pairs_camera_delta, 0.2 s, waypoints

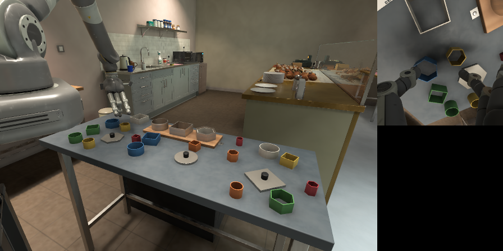R -388 -81 1050, 3 95 32, 53 25 -81, 81, tips 0 -53 176, 30 122 159, 0 51 178, -30 125 157. Base. Camera 1271, 0 -93 -38

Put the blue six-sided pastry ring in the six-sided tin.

position x=-33 y=+10 z=+17 rotation rx=-0.1 ry=-3.7 rz=-1.2 grip=+1 thumb thumb_x=+0 thumb_y=+0 thumb_z=+0 index index_x=+0 index_y=+3 index_z=-3 middle middle_x=+0 middle_y=+0 middle_z=+0 ring ring_x=+0 ring_y=+1 ring_z=+0 | base forward=+0 left=+0 turn_left=+0.0
